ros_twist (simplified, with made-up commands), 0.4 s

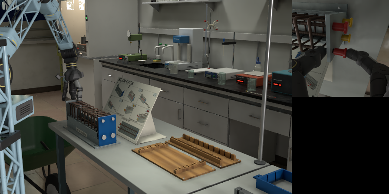R 718 -104 142, -17 -17 -97, 71 66 -24, 39, tips 0 -41 176, 30 123 159, 0 21 175, -30 123 159. Base. Camera -1214 -827 621, 96 16 -23, 16 -99 0

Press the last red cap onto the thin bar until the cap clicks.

twist: {linear: {x: -0.002, y: -0.001, z: 0.005}, angular: {x: 0.02, y: 0.01, z: 0.00}}
gripper: {position: 0.042}
thumb: {thumb_x: 0.000, thumb_y: -0.014, thumb_z: 0.000}
index: {index_x: 0.000, index_y: -0.006, index_z: 0.009}
middle: {middle_x: 0.000, middle_y: 0.027, middle_z: 0.009}
ring: {ring_x: 0.000, ring_y: -0.004, ring_z: 0.005}
cmd_vel: {linear: {x: 0.000, y: 0.000}, angular: {z: 0.000}}
